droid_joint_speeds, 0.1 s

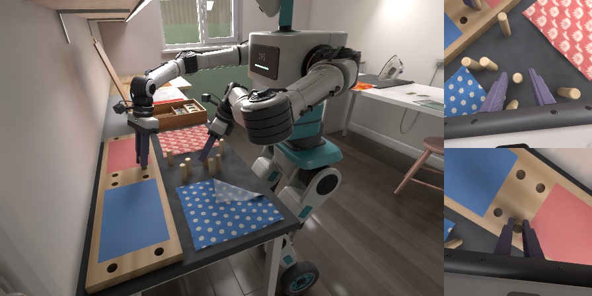R joints 86 9 -93 64 81 -73 28, 599 -9 57, 21 11 -97, 47 -88 0, 18. L joints 82 30 -100 132 -132 78 -102, 378 22 56, 41 -24 -88, -50 -87 0, 46. Torso joints 317. Base. Camera 523 722 475, -26 -84 -49, -95 31 -3

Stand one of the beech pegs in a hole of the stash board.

[-0.03, -0.01, -0.01, -0.03, -0.02, 0.03, -0.02, 0.75, -0.04, 0.00, -0.04, -0.02, -0.06, -0.02, 0.00, 0.89, 0.000, 0.000, 0.000, 0.00]
